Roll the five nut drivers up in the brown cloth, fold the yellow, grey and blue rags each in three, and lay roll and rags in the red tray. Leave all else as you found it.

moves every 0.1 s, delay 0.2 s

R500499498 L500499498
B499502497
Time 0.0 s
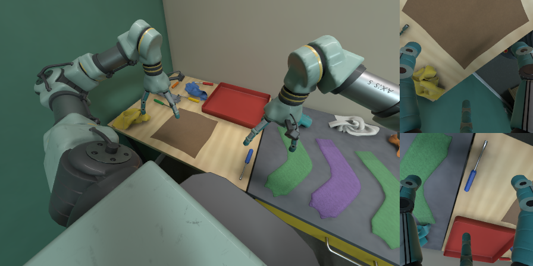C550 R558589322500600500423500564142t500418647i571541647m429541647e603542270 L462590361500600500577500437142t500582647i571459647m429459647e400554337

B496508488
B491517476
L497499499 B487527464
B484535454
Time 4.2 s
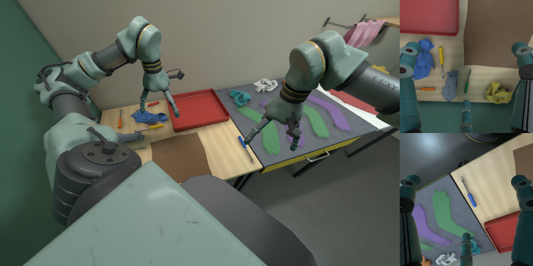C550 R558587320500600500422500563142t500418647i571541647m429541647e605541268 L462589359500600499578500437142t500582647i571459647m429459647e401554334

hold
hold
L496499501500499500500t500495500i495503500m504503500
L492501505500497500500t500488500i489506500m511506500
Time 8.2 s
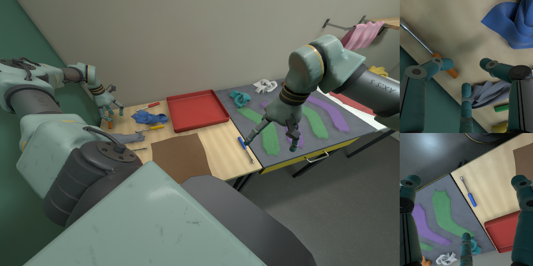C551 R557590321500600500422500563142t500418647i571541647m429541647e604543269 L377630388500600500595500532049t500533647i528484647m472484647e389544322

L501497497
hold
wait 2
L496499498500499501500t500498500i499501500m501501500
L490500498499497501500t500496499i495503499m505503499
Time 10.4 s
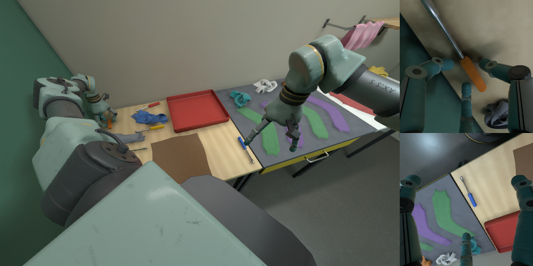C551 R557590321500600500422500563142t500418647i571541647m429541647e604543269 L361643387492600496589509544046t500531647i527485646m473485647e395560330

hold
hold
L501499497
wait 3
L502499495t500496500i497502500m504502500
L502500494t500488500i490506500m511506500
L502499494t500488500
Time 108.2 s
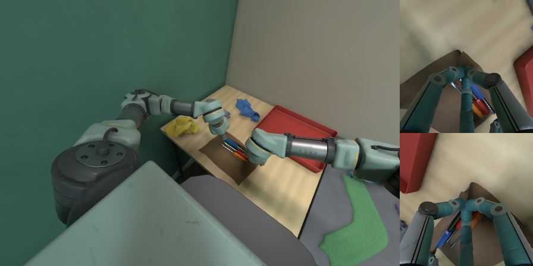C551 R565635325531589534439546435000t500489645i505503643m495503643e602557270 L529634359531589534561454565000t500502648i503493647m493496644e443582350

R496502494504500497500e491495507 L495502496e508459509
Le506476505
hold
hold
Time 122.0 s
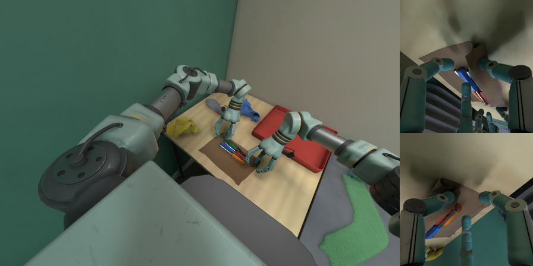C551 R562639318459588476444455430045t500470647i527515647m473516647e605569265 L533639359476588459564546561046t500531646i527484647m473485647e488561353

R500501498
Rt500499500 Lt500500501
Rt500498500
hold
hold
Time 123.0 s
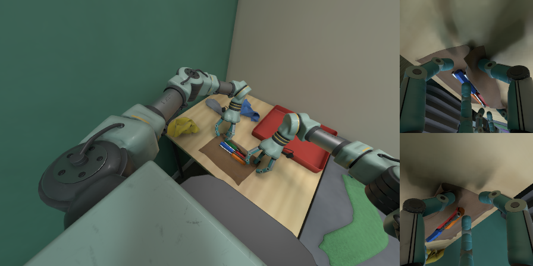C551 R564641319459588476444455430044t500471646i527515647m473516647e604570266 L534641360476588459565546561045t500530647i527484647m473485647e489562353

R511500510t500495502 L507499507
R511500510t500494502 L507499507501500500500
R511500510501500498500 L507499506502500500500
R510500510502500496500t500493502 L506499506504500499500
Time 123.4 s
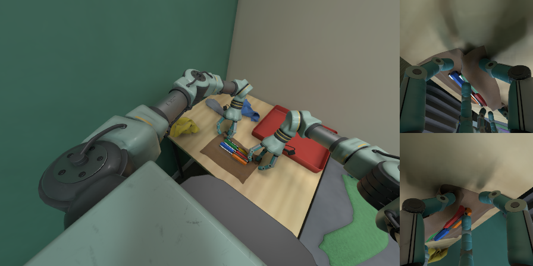C551 R567641323459588476444455430044t500472645i527515647m473516647e601569269 L536641363476588459564546561046t500531646i527484647m473485647e494563351

R510501510503501494500t500492502 L506500505507500498500
R510501510504501492500 L506500505510499497500t500502501
R510502510504501491500t500491503 L506500504511499497500
R509502510505501490500 L506500504511499497500
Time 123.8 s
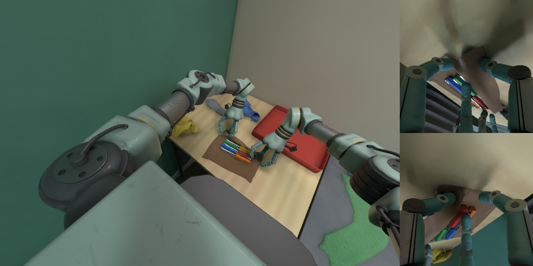C551 R571641327463590478442459430044t500471646i527515647m473516647e598568271 L539641366477590464565542563046t500531646i527484647m473485647e497563350

R509503510505501490500 L506501503511500497500
R509503509504501491500t500491503 L505501503511499497500
R508503507503501492500 L505501503509499497500
R506503504
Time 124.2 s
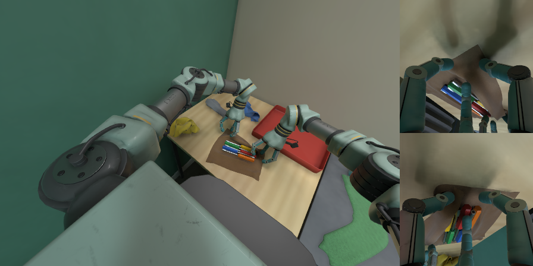C551 R574641331473595484437470429046t500469647i527515647m473517646e597567272 L541642369481595477566530569046t500531647i527484647m473485647e494561352

R503503501502500497500t500493501m500498500 L501500500502500499500
Rm500498501 L501499499
Rm500497501
R501503498m499497501
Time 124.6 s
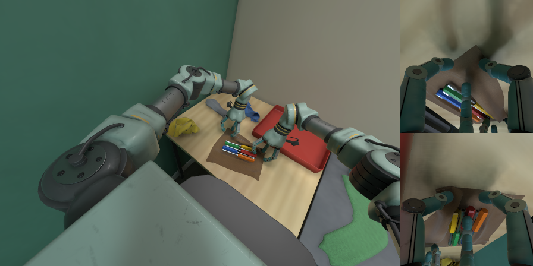C550 R574638335478597487434476429047t500467647i527515647m474517646e593562275 L540639372483597483567524571046t500531647i527484647m473485647e489557356

Rt500496501
Rt500497500m499497501
Rt500498500
Rt500499500 L500500499
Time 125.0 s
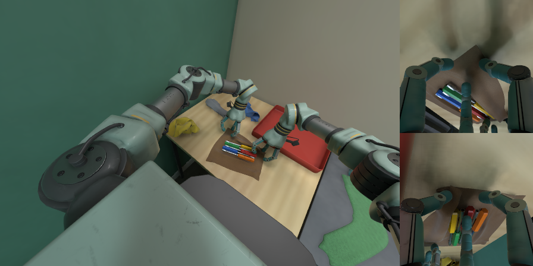C551 R576641334478597487435476428048t500466647i527515647m473516646e596565273 L542642370484597483566524571046t500531647i527484647m473485647e491560353

hold
Rt500501500m500497501
Rt500501500
Rt500502500m500496501 Lt500502500
hold
Rt500502500
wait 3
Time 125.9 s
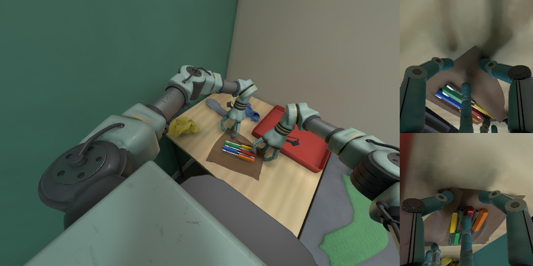C551 R576641334477597487435475428046t500468647i527515647m473516646e596565273 L542642370484597483566524571046t500531646i527484647m473485647e491560353

R501499498m500496501 L500494499t500502501
R501493497 L500488501
R502485497500499497500 L500481503501499499500
R503477496501498496500 L498476504503498498500t500499500
R505474493504496494500m501502500 L494475506506496496500
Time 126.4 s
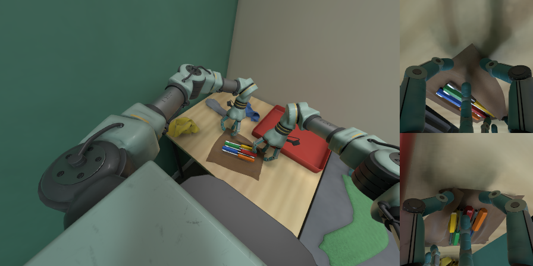C551 R576640333478597487435476428045t500469647i527515647m472513647e597565273 L542640371484597483566524571047t500533647i527484647m473485647e491559353

R508476490506493491500m500503500 L491475510508493494500
R510480489508491489500m500503499 L490478512510491492500
R510482489509490488500 L490479513511490491500
R509485491508492490500 L491483511510491492500
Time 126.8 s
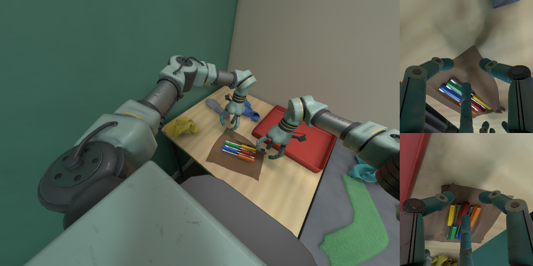C551 R579632331487599491438485423045t500469647i527515647m473514647e601558270 L540632374490599489563515577047t500532647i527484647m473485647e484554355

R507489492506494492500 L493486508507493494500
R504493495503496496500 L496492504504496497500
L499496501
hold
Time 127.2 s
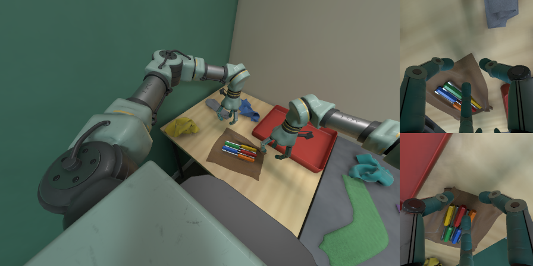C551 R582628329500600500444500417046t500469647i527515647m473515647e607551266 L538627379499600500555500584047t500532647i527484647m473485647e473550357

hold
R500499498
Rt500505500i496497500m504498500 L500498497t500495500i496502500m503502500
R497499495t500513500i489494500m510494500 L503499495500501500500t500487500i489506500m510506500
R495500493t500513500i489494500m510494500 L507499491t500487500m510506500
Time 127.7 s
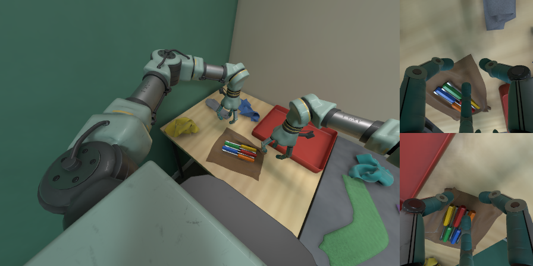C551 R582627329500600500445500416046t500469647i527515647m473515647e608550265 L538626379500600501554500584047t500532647i527484647m473485647e472550357

R490501488t500513500i489493500m511494500 L514500485500503500500t500487500i489506500m510506500
R487501485t500506500i494497500m511494500 L519500481500504500500t500494500i490506500m510506500
R484501482t500506500i494497500m505498500 L522501478500505500500t500494500i495503500m505503500
R484501482t500504499i495497499m505497499 L523501477500504500500t500496499i495503499m505503499
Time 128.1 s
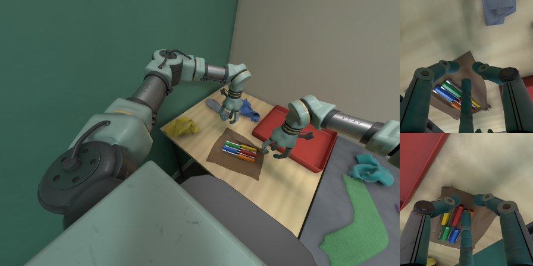C551 R581628327500600500445500416022t500482647i516510647m483510647e608551264 L540626377500600500555500583023t500518647i517490647m483490647e474550357

R483502481t500507497i492495496m506497496 L523501476500504500500t500495498i496503498m504502498
R483502481t500502500i498499500m502499500 L524501476500504500500t500492496i490506495m509505495
R483502481t500504498i495497497m505497497 L524501476500505500500t500498499i498501499m502501499
R483501482t500506497i492495495m508495496 L524501476501505500500t500497499i495503498m505503498
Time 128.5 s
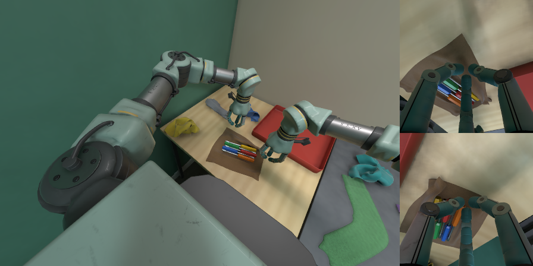C551 R575629321500600500445500416006t500489646i510506646m490506646e610551263 L548627369500600500560500580008t500512646i510494646m489494646e481551356

R483501482t500498501i502501501m499501501 L524501476501505500500i497502498m503502498
R483502482i503502502 L523501477500504500500i497502499m502501499
R485504483 L521503479500503500500t500503502i503498502m497498502
R487506485 L518506482500503500500
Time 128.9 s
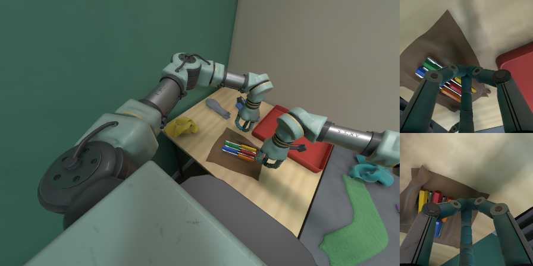C551 R569630315500600500445500416000t500492645i507504645m493504645e611551262 L557628361499600501565500576000t500508645i507496645m493496644e489551354

R491509489 L514511486t500502501m498499502
R493511492 L510514490
R496513495 L507516493
R497514497 L505516495
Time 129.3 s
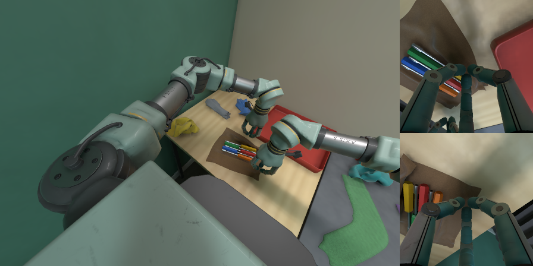C551 R564632310500600500445500416006t500489647i509505646m491506646e611553262 L564631355499600501568500574006t500511647i509495647m491495646e496553351

R498512497 L504515496
R499510498 L503512496
R499505498
L500502498
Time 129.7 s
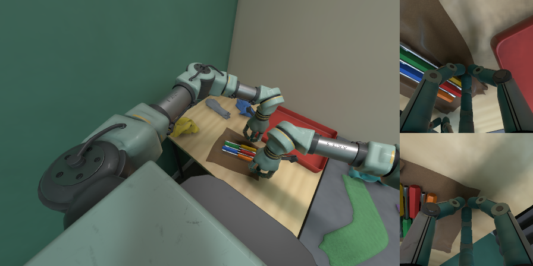C551 R563637309500600500445500416006t500489647i509506646m491506646e611557262 L566637353499600501568500574006t500511646i509495647m490495647e499558350

hold
hold
hold
R500499499
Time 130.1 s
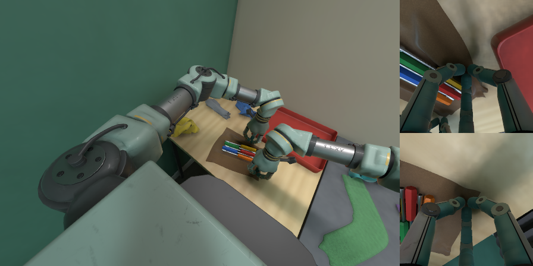C551 R563639308500600500445500416006t500489647i509506646m491506646e610558262 L567639353499600501568500574006t500511646i509495647m490495647e500559349

hold
R500499500
R500499500
R500499500
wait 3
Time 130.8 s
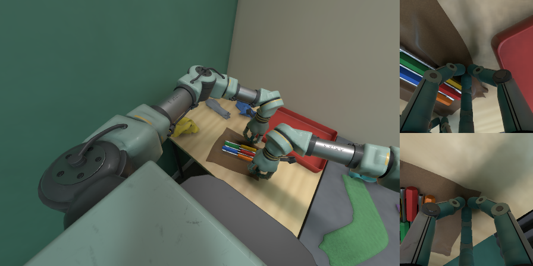C551 R563639309500600500445500416006t500489647i509506646m491506646e610558262 L567639353499600501568500574006t500511646i509495647m490495647e499559349

R500502499 L500502499
R500505498 L500505499
R500509498 L500508500
R500509497 L500508500
R500509498 L500508500
R500508498 L500508500
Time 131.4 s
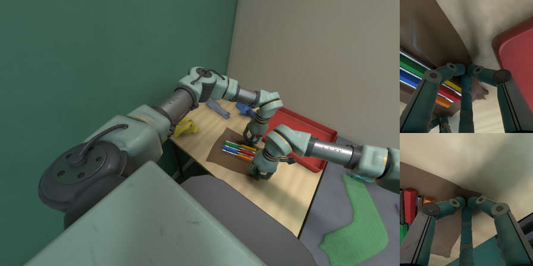C551 R563641309500600500445500416006t500489647i509506646m491506646e610559262 L567641353499600501568500574006t500511646i509495647m490495647e500560349

hold
hold
L499500499
hold
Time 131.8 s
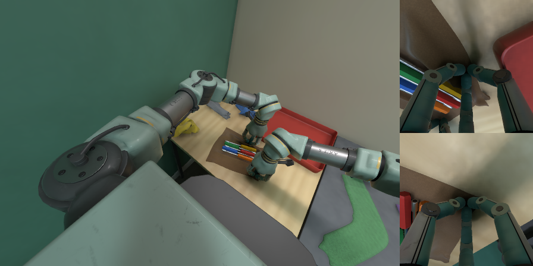C551 R563644309500600500445500416005t500489647i509506646m491506646e610561262 L567644353499600501568500574006t500511646i509495647m491495647e500562349

hold
R496501496500502500500 L499500499500501500500
R492501493500504500500 L499500499500502500500
R488501491500505500500 L499500499500503500500
R485501489499506500500 L499500499500503500500
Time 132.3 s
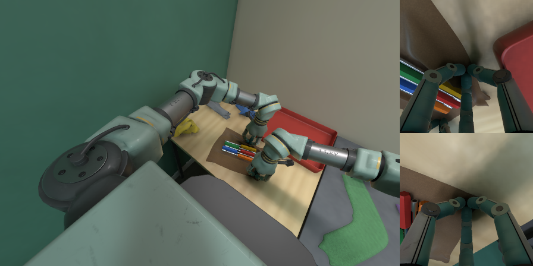C551 R563644308500600500444500417005t500489647i509505646m491506646e610561262 L567644354499600501568500573006t500511646i509495647m491495647e501562349

R484501489499507500500 L499500499500503500500m500499500
R484501488499507500500i501501501 L499500499500503500500
R484501489500507500500 L499500499500503500500m499499500
R483501490500507500500 L500500499500503500500
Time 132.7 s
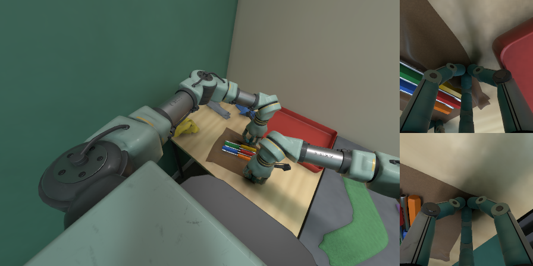C551 R558644305501600500438500422005t500489647i509505646m491506646e609563263 L567644354500600501571500571005t500511646i509495647m491495646e501562349

R482501491500507500500 L500500499500503500500
R482501491500507501500 L500500499500503500500t500501501
R482501491500507501500 L499500499500504500500i502500500
R482501492499507501500 Lm500499501
